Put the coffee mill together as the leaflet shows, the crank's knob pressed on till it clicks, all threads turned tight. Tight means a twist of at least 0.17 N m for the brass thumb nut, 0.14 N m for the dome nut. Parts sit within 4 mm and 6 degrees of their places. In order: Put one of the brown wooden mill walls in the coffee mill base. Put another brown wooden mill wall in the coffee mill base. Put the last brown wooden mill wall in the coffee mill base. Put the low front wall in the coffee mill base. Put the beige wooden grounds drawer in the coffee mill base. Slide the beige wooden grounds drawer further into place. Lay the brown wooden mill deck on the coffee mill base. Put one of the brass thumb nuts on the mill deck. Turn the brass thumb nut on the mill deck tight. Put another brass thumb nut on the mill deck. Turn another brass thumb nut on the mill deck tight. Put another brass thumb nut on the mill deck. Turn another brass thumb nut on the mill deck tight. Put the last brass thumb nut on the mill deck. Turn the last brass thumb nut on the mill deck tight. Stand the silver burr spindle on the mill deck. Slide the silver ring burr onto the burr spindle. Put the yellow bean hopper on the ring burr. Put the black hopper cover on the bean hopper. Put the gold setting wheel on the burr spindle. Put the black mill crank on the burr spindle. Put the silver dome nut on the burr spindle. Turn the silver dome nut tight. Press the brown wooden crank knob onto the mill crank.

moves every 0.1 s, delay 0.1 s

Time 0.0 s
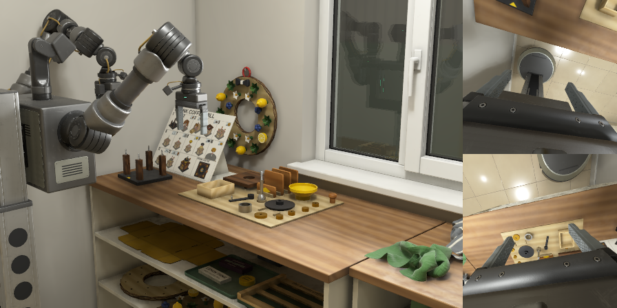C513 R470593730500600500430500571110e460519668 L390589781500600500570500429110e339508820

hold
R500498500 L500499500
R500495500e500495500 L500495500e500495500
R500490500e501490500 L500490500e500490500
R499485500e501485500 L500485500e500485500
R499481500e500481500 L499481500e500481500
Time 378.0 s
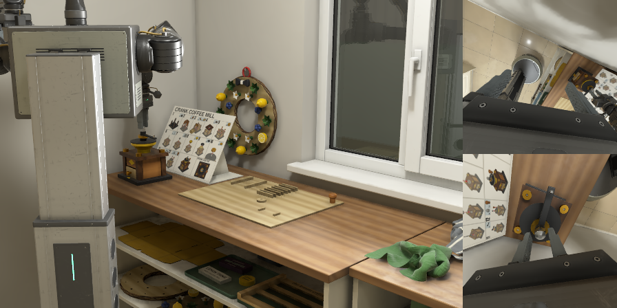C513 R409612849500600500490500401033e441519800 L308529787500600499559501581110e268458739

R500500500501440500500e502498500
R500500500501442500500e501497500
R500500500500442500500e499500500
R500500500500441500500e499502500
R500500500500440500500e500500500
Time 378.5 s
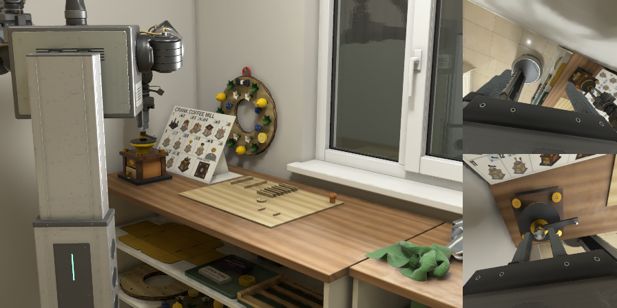C513 R409612850500600500584500445033e441519800 L308529787500600499559501581110e268458739

R500500500500440500500e500498500
R500500499500441500500e500500500
R500499500500441500500e501501501
R501500500500441500500e502501501
R500500500500442500500e500498500
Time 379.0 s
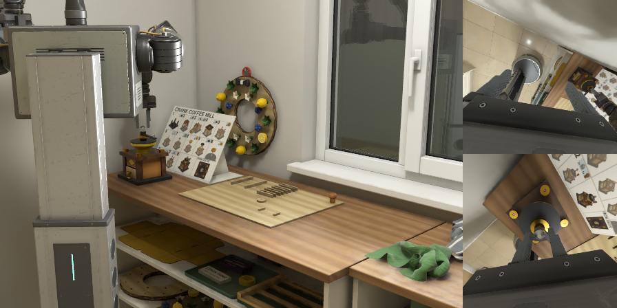C513 R409612850500600500587500549033e441519800 L308529787500600499559501581110e268458739

R500500500500441500500e500498500
R500500500500441500500e500500500
R500500500500440500500e501502501
R500499500500445500467
R500500500500466500500e499499500
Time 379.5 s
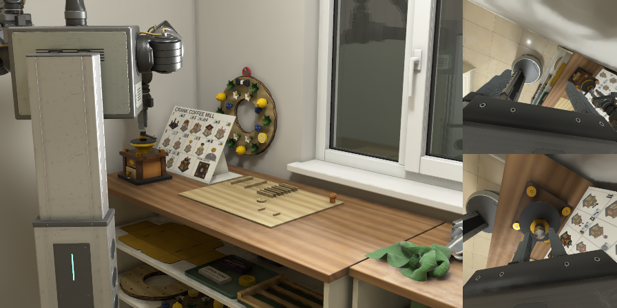C513 R409612850500600500497500600033e440518800 L308529787500600499559501581110e268458739

R500500499500487500500
hold
hold
hold
hold
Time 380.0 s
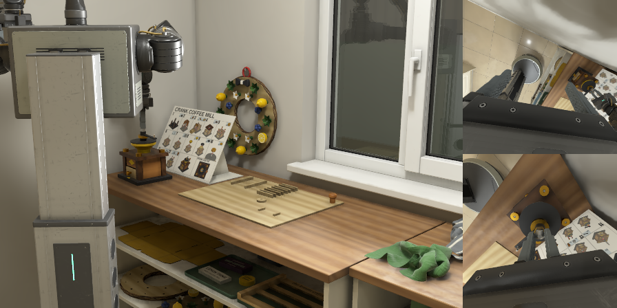C513 R409612849500600500477500597019e441519800 L308529787500600499559501581110e268458739

hold
R500503500
R500505500500504500500
R501506500500523500500
R501506500500543500500
R501506500500554500500
R501506500500556500500
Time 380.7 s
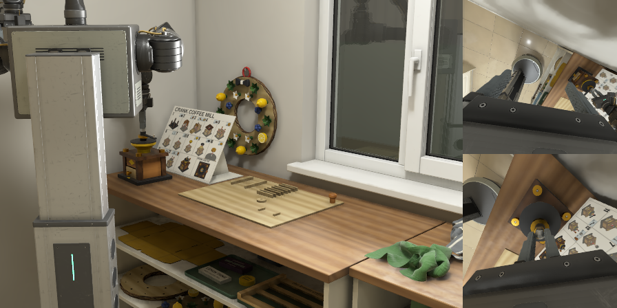C513 R409612849500600500518500598019e441522800 L308529787500600500559501581110e268458739

R501506500500556500500
R501506500500557500500
R501506500500557500500e500506501
R501506500499557500500e499502500 Le501500499
R501506500499556500500e499503500
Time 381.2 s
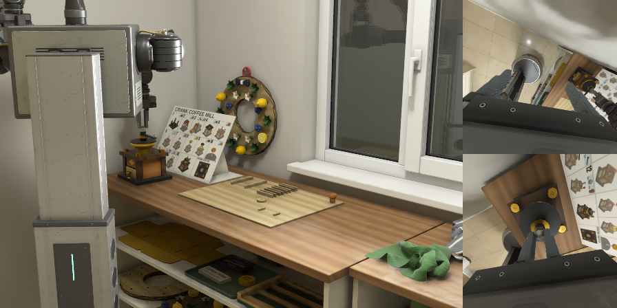C513 R409612849500600500594500534019e441525801 L308529787500600500559501580110e268457739

R501506500500557500500e501505501
R501506500500557500500e500504500 Le500499500
R501506500499557500500e498502500
R501507500499556500500e498504500
R501509500499557500500e498506501
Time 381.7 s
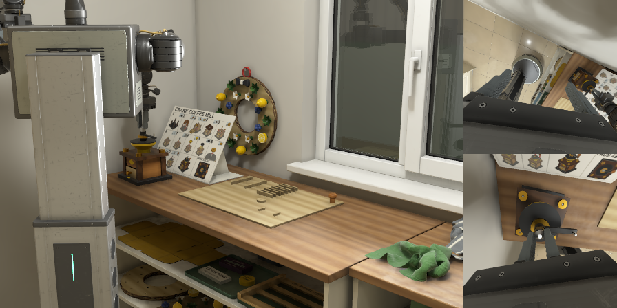C513 R409612849500600500584500446019e441526801 L308529787500600499559501581110e268458739

R501511500500557500500e501508499
R501513500500557500500e501508499
R501515500499557500500e498509499
R501516500499554500500e497511501
R501516500499545500500e499510500
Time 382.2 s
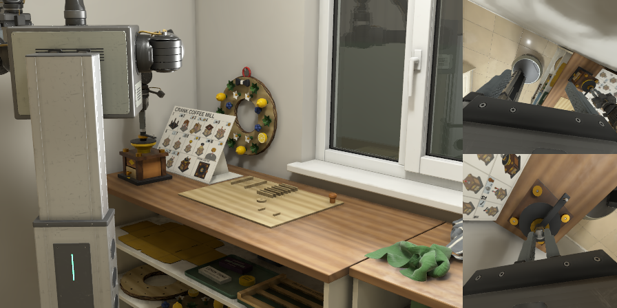C513 R409612849500600501486501401019e441527801 L308529786500600500559500580110e269458738

R502516500499536501500e500509500 L501501505
R502516500499530501500e500510500 Le500500500
R501516500498527500500e498508500
R501515499498517500500e499508500 Le501504497
R501515500499507500500
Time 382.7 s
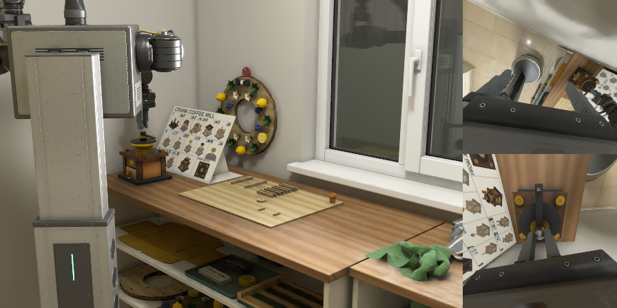C513 R409613850500600501434501425019e441527801 L308529786500600500559500580110e269459738

R501515500
hold
hold
hold
R501511500
R501508500
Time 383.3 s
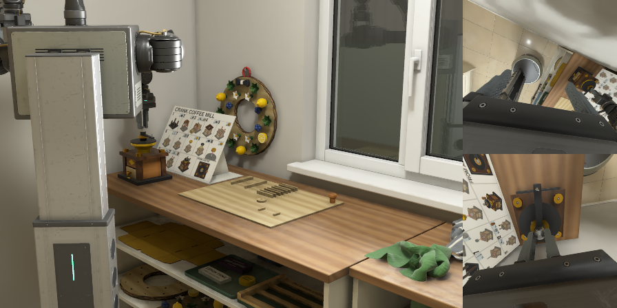C513 R409613850500600501431501427019e441526801 L308529786500600500559500581110e269458739

R501504500
R501501499
hold
hold
hold
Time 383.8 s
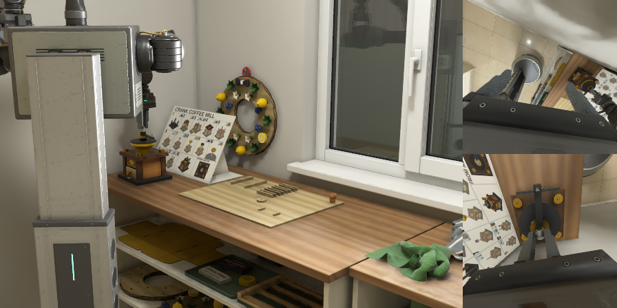C513 R409613850500600500431500427019e442526801 L308529787500600499559501581110e269458739

R501501500500500500515
hold
hold
hold
hold
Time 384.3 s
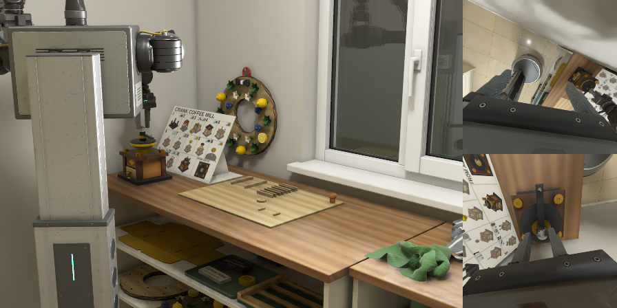C513 R409613850500600500431500427034e442526801 L309529787500600499559501581110e269458739

hold
R499499499
R498498498500500500466
hold
hold
hold
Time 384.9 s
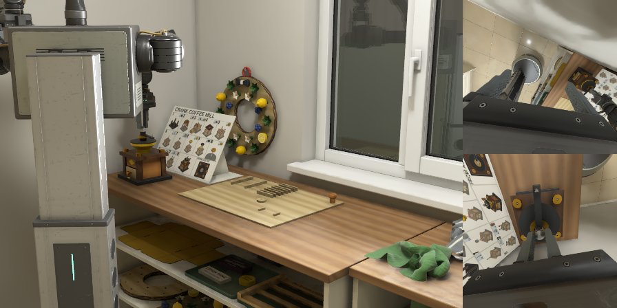C513 R409612849500600500431500427020e442526801 L309529787500600499559501581110e269458739

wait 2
R500503500
R500506500
R500510500
R500512500
R501514500
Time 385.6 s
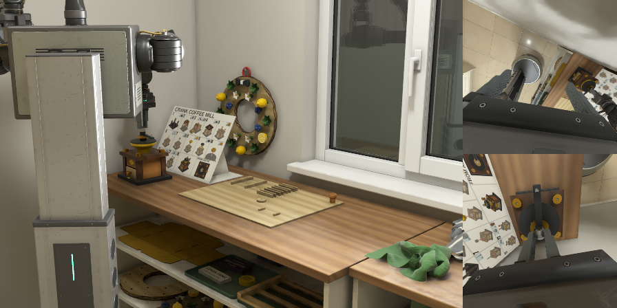C513 R408612849500600501431500427019e442526801 L308529786500600500559500581110e269458739

R501516500499501500500
R501516500499507500500
R500516500498513500500
R500516499498515500500
R500516499498516500500e497508501
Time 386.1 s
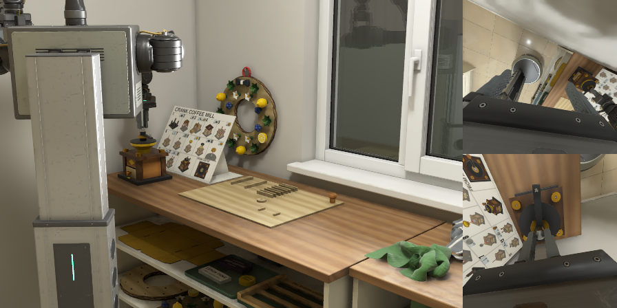C513 R409612849500600501422500438019e441527801 L309529786500600500559500580110e269458739

R500516500499517500500e499506501
R500515500499516500500e499505501
R500515499499510500500
hold
hold
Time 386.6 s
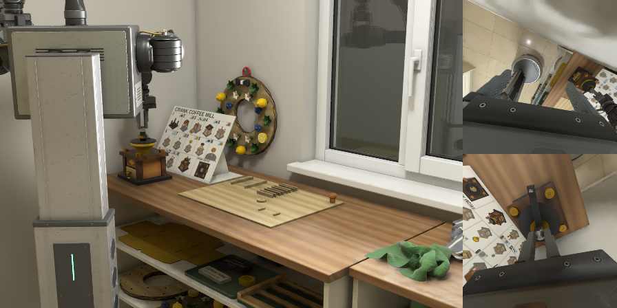C513 R408613849500600502411501455019e441526801 L309529786500600500559500581110e269458739

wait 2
R501511500
R501508500
R500504500
R500501499499499500500
R500501500499493500500
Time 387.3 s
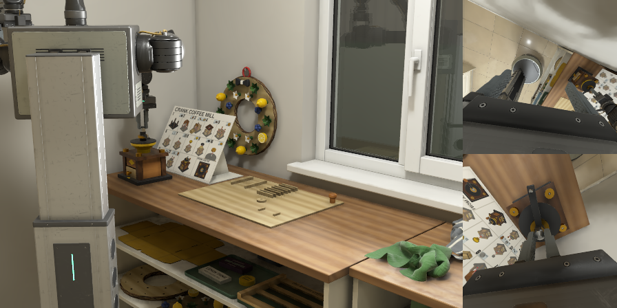C513 R409613849500600501411500455019e442526801 L309529787500600499559501581110e269458739

R501501501499487500500
R500501502500484500500
R500501502500484500500
R500501502500489500500
R500501501500496500515
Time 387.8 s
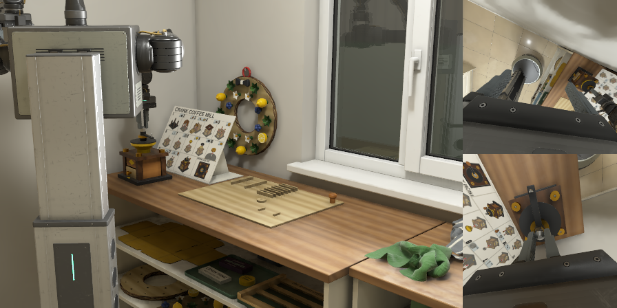C513 R409613850500600500424500436019e440525800 L308529787500600499559501581110e269458739

hold
hold
hold
hold
hold
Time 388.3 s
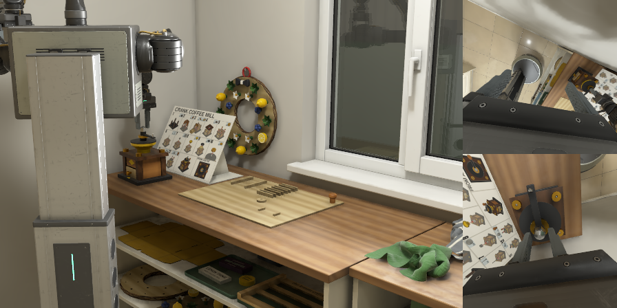C513 R409613850500600500425500434034e440525800 L309529787500600499559501581110e269458739

hold
R500499500
L500503500
R500499500e503500500 L500507500e499508500
Re504502500 L500512500e501514498
Re503505500 L500515500e501516499
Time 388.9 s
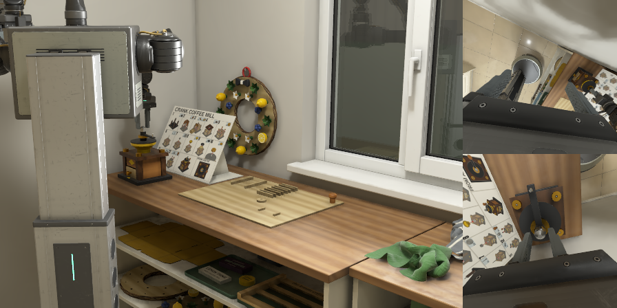C513 R409613850500600500424500435034e441526800 L308531787500600499559501580110e269461739

L501516500e500516499
Re501506499 L501516500e499515500
Re501506499 L500515499e499515500
R500500500e502503499 L500510500e499511499
L500506500e500506499
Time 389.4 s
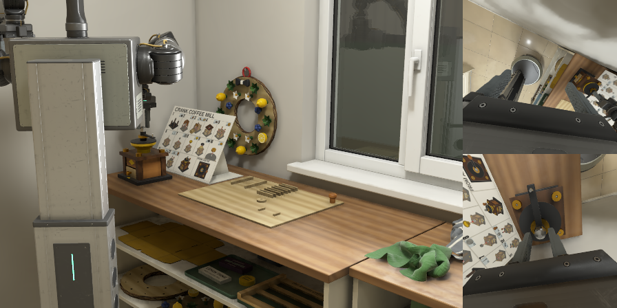C513 R409612850500600500424500434034e441528800 L309539787500600499559501580110e269469739

hold
hold
hold
hold
R500497500
R501493500
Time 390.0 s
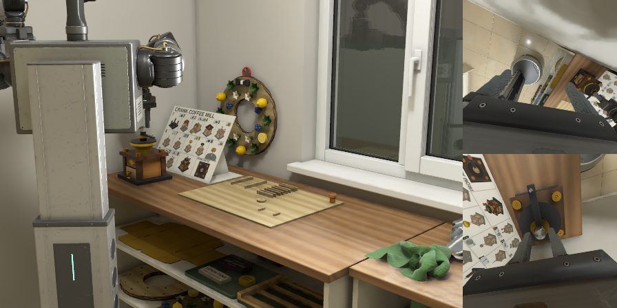C513 R409613850500600500424500434034e441528800 L309540787500600499559501581110e269469738

R504485498500501500500e509483498
R510481495500502500500e517475497
R521483489500505500500e530478498
R531489484500507500500e545484497
R540497480500509501500e556491495
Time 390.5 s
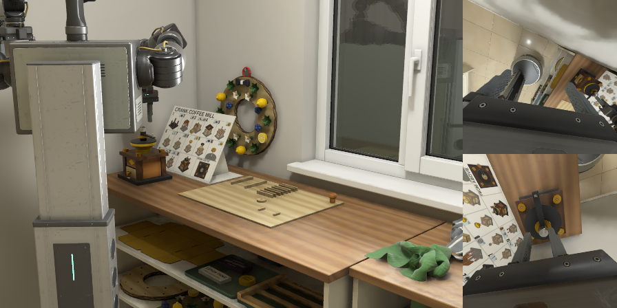C513 R415605847501600500421501439034e454519799 L308540787500600499559501581110e269469739

R546502477500511501503e560496492
R550506475499512500500e559500489
R550507474499512500506e553494485
R551508473499513500500e552495482 L499500499
R551508473500513500503e552500479
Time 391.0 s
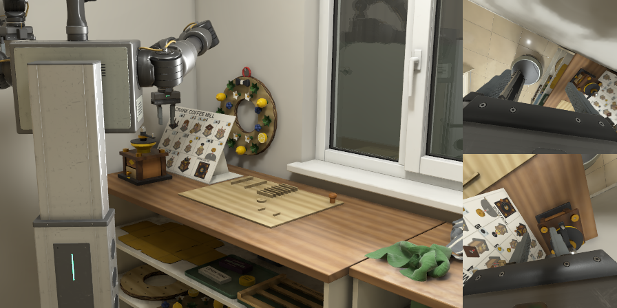C513 R441607835500600500410500456040e484516793 L309540787500600499559501581110e269469739

R554509472500513500500
R558510470499513500503
R559511470499514500500
R559513470500515500500e548509465
R558513470500514500500e544508462
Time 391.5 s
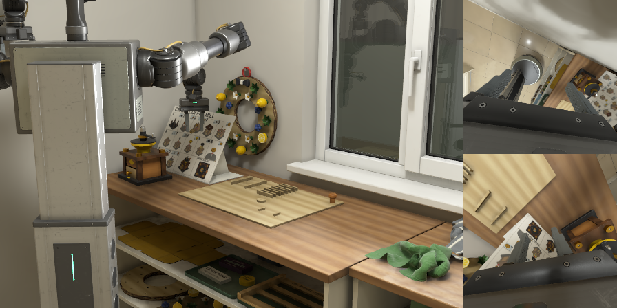C513 R471612820500600500402500480046e513520778 L309540787500600499559501581110e269469738

R558513469499514500500
R558514469499514500500
R558515470500514499500
R558519471500514499500
R556521472500513500500e525513459
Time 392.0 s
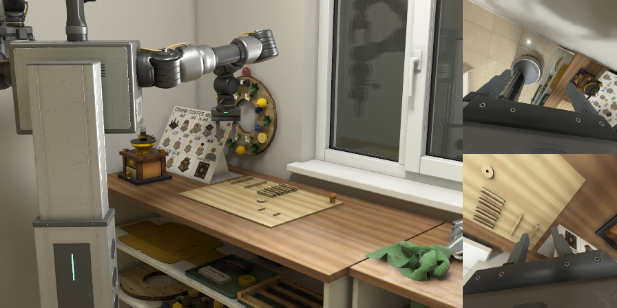C513 R503620805500600500400500507046e533528755 L309540787500600499559501581110e269469738

R554522472500513500500
R553521472500513500500
R554520472500513499500
R554518472500513499500
R556516472500514500500
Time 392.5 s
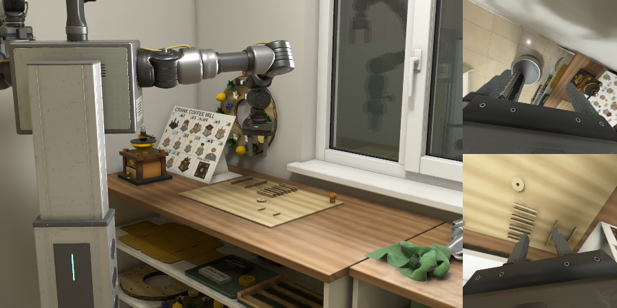C513 R532632791500600500405500531046e543536735 L309540787500600499559501581110e269469738

R556514471500514500500
R558514470500514499500
R558514470500514499500
R557516471500514499500
R556519472500514499500
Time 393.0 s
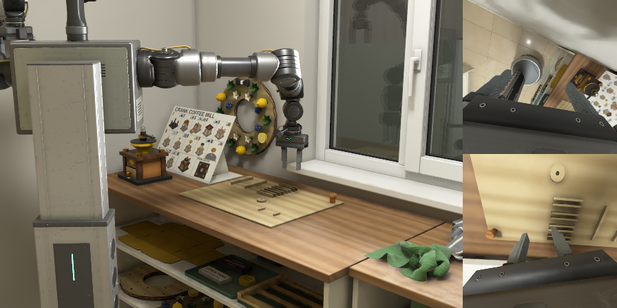C513 R563639776499600500416499554046e546541725 L309540787500600499559501581110e269469738

R552520474500513500500
R548519476500511500500e496516515
R539516481500509499500e495519515
R530513484500508499500
R520509491500505499500
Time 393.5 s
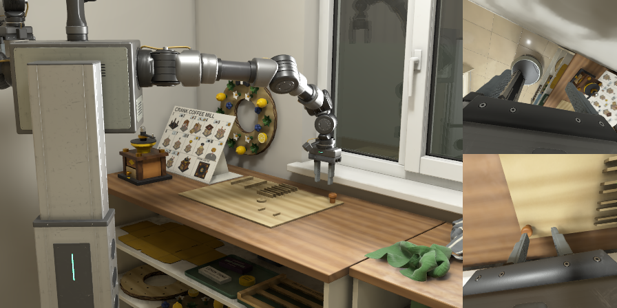C513 R589649763499600500429500571046e544549732 L309540787500600499559501581110e269469738

R512505495500503500500
R505503498
hold
R500500500
hold
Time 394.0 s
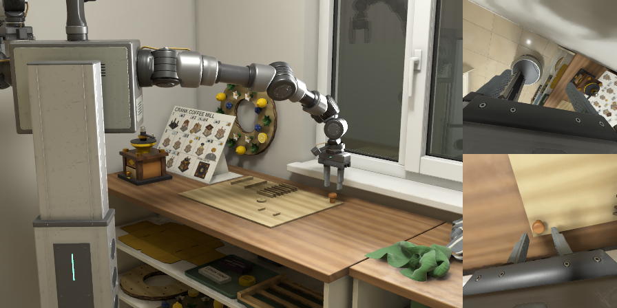C513 R593651761499600500432499573046e542552735 L309540787500600499559501581110e269469738

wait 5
R499500500
hold
hold
hold
R499505499
R499511498500500499500
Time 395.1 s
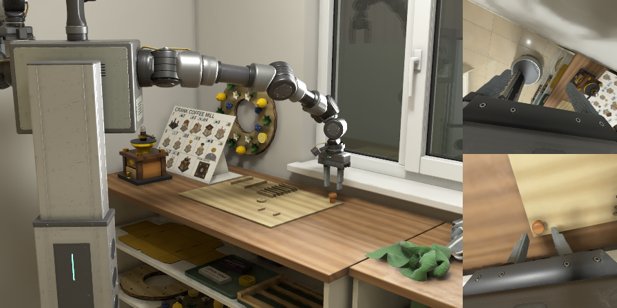C513 R593651761499600500432499573046e542552734 L309540787500600499559501581110e269469738

R499517497
R499521498
R499518499
R500512499
R500505500
